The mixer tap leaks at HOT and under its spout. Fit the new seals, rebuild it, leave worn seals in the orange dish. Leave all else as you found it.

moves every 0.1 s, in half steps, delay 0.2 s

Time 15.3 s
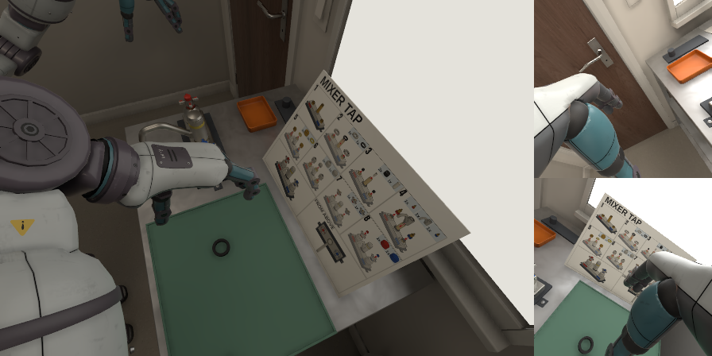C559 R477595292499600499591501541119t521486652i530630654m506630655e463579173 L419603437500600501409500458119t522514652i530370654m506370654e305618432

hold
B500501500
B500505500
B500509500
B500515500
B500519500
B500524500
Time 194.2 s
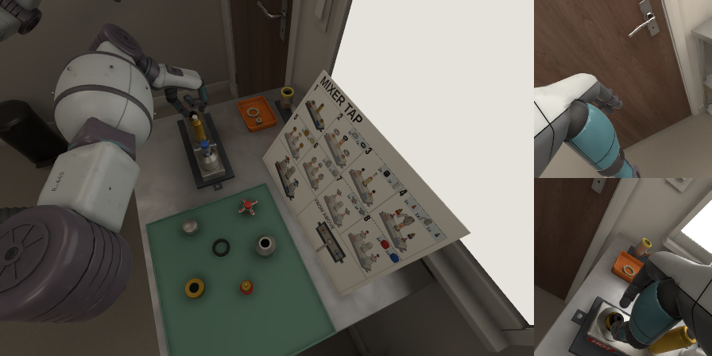C559 R449635388502600501593497538013t521534653i523582655m509554591e443577263 L392603496500600501409500458119t522514652i530370654m506370654e278618491

R515498508
hold
hold
hold
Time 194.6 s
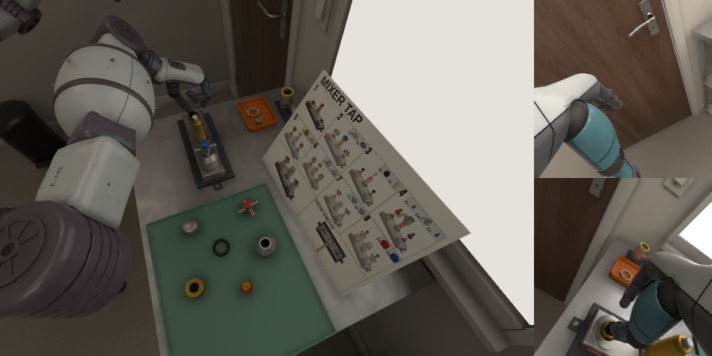C559 R452632390502600501593497537013t521534653i523582655m509554593e443576264 L392603496500600501409500458119t522514652i530370654m506370654e278618491

R500498500
hold
R500502502e500494498
R500504500
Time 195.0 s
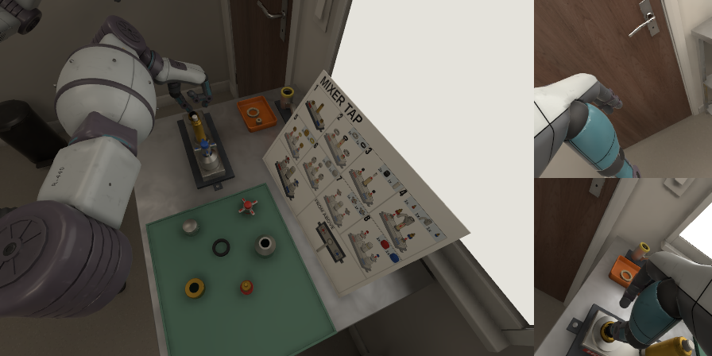C559 R452632390502600501593497538013t521534653i523582655m509554593e443576264 L392603496500600501409500458119t522514652i530370654m506370654e278618491

R500506500
hold
R500506500
hold
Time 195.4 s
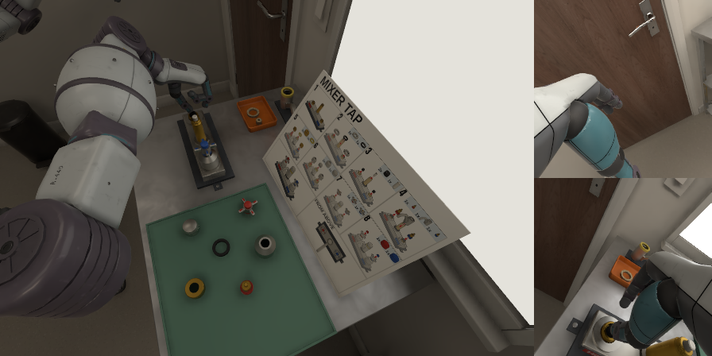C559 R452633390502600501593497537013t521534653i523582655m509554593e443576264 L392603496500600501409500458119t522514652i530370654m506370654e278618491

R500504500
R500504500
hold
R500506500
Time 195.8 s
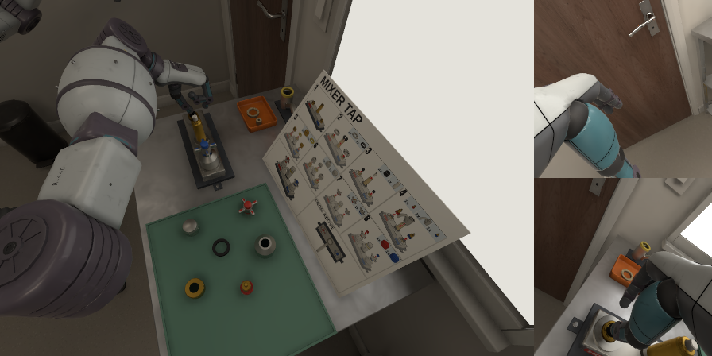C559 R452634390502600501593497538013t521534653i523582655m509554593e443576264 L392603496500600501409500458119t522514652i530370654m506370654e278618491

R500500500
Rt500499500
hold
hold
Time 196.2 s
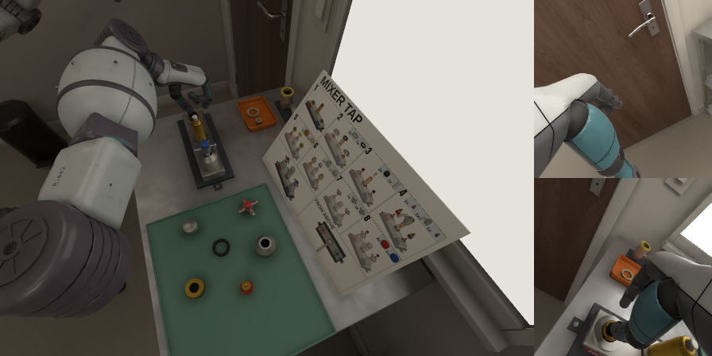C559 R451634390502600501593497538012t521535653i523582655m509554593e443576264 L392603496500600501409500458119t522514652i530370654m506370654e278618491

hold
hold
hold
R500490500
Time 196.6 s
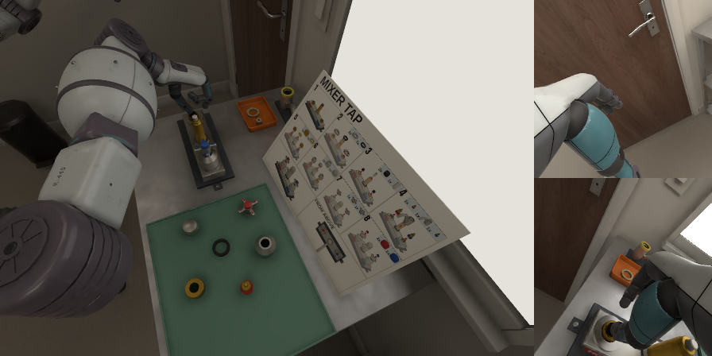C559 R452634390502600501593497538013t521534653i523582655m509554593e443576264 L392603496500600501409500458119t522514652i530370654m506370654e278618491

R498480498
R487470496
R478470491
R478476491
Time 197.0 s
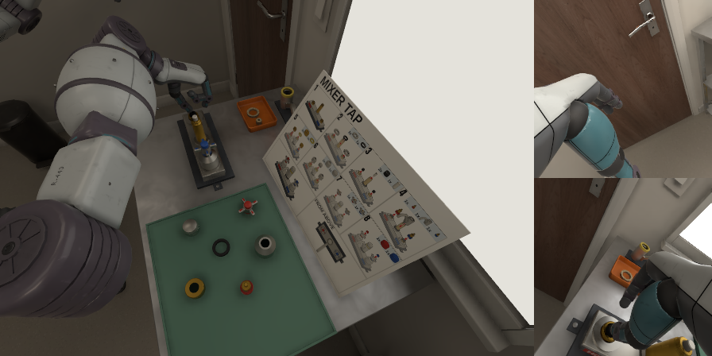C559 R451632390502600501593497538013t521534653i523582655m509554593e443576264 L392603496500600501409500458119t522514652i530370654m506370654e278618491

R483486495
R490494498
hold
hold
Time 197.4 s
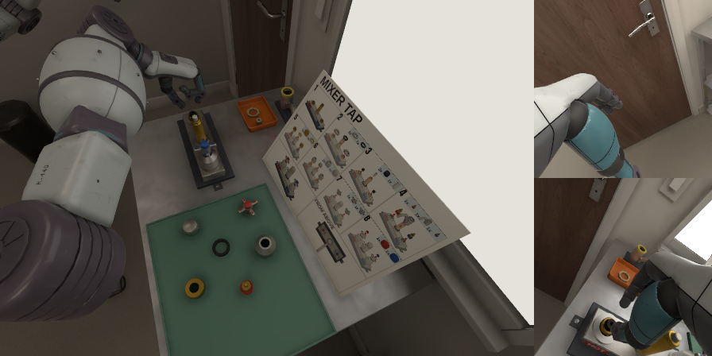C559 R447627388503600502593497538013t521534653i523582655m509554593e442573263 L392603496500600501409500458119t522514652i530370654m506370654e278618491

hold
Rt500499501i499503501
Rt499489503i498514503
Rt499472503i498527502
Rt501465500i499538498
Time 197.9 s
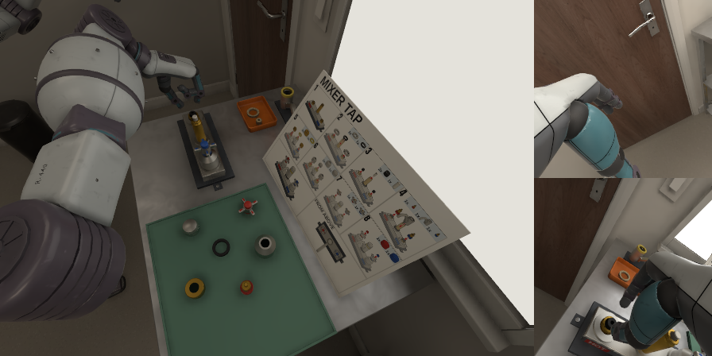C559 R447627388502600501593497538019t521531654i522587656m509554593e442573263 L392603496500600501409500458119t522514652i530370654m506370654e278618491

Rt501465496i500531496
Ri501520496
hold
hold
